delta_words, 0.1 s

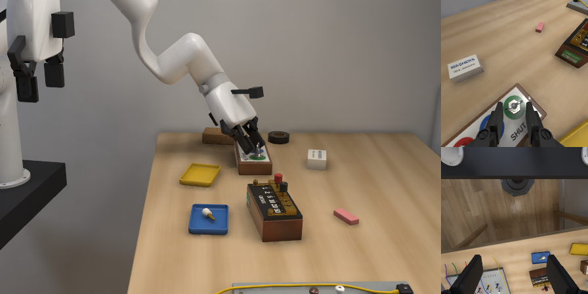R -283 222 900, 0 100 0, 15 0 99, 89. L 80 451 1313, 54 73 -43, -62 0 -78, 35. Camera 520, 1 34 94, 100 -2 0

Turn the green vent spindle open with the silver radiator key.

R right 0 L right 3 up 3 near 5 tipaway 6 ccw 8 tipleft 8
